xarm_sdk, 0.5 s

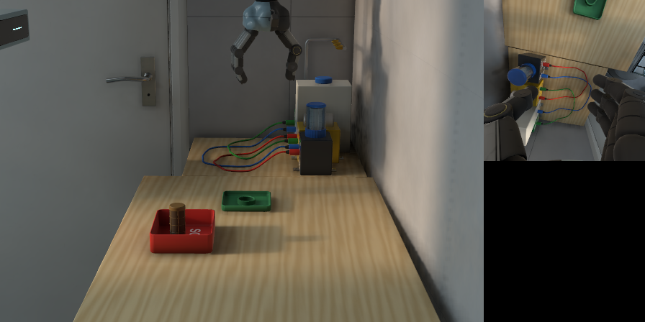R 779 223 259, 0 0 -100, -97 -25 0, 100, tips 0 -62 176, 30 60 178, 0 61 178, -30 60 178. Base. Camera 953 -1756 585, -11 96 -27, 99 12 0
arm.set_servo_cartesian([778.6, 223.4, 259.2, 179.9, 0.3, -75.6])
arm.set_gripper_position(558)
arm.move_thumb(0.0, -62.2, 175.7)
arm.move_index(30.3, 60.4, 177.8)
arm.move_middle(0.0, 61.2, 178.3)
arm.move_ring(-30.3, 60.3, 178.2)
base.move(0.0, 0.0, 0.0)

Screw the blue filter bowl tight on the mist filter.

finish()
